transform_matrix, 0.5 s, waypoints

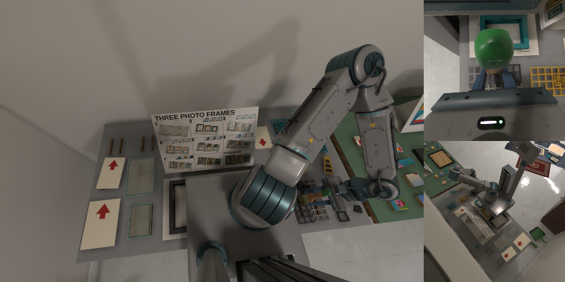R 69 -252 91, 4 54 -84, 100 4 7, 35. Base. Head -6 62. Camera -12 144 796, 47 -5 -88, -10 -99 0
matrix: -0.070 0.997 0.040 0.069 0.840 0.037 0.542 -0.252 0.538 0.072 -0.840 0.091; gripper: 0.035
base: 0.000 0.000 0.000
head: -0.103 1.083

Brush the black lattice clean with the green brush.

matrix: -0.070 0.997 0.036 0.009 0.839 0.039 0.542 -0.252 0.539 0.068 -0.839 0.087; gripper: 0.025
